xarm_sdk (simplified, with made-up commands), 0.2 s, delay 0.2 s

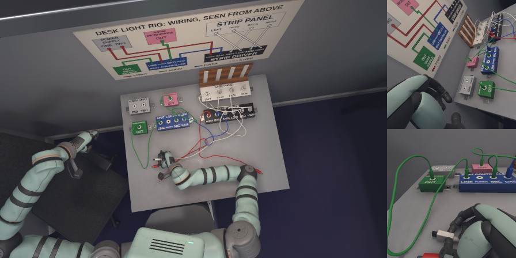R 429 59 2, 4 71 -71, 95 -23 -19, 0, tips 15 29 90, 17 47 92, 5 37 57. L 511 255 258, 0 0 -100, -82 58 0, 11, tips 14 -23 90, 14 -57 91, 5 -36 62. Base. Camera 356 -116 1150, 17 -1 -99, -14 -99 -2
right.set_servo_cartesian([429.5, 59.1, 1.9, -165.1, -43.1, 65.9])
right.set_gripper_position(0)
right.move_thumb(14.9, 29.4, 89.7)
right.move_index(17.3, 46.5, 91.8)
right.move_middle(5.3, 36.7, 57.2)
left.set_servo_cartesian([510.8, 255.2, 257.9, -179.9, 0.1, -125.2])
left.set_gripper_position(118)
left.move_thumb(14.0, -22.8, 90.1)
left.move_index(14.3, -56.8, 91.4)
left.move_middle(5.0, -36.3, 62.3)
base.move(0.0, 0.0, 0.0)

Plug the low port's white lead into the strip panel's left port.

right.set_servo_cartesian([429.5, 59.0, 2.0, -165.1, -43.1, 65.9])
right.move_thumb(15.2, 33.7, 88.3)
right.move_index(16.3, 41.1, 89.3)
right.move_middle(5.3, 36.7, 53.8)
left.set_servo_cartesian([510.9, 255.1, 258.0, -179.9, 0.1, -125.2])
left.set_gripper_position(123)
left.move_thumb(13.9, -22.3, 90.0)
left.move_index(14.1, -56.5, 91.3)
left.move_middle(5.0, -36.4, 62.5)
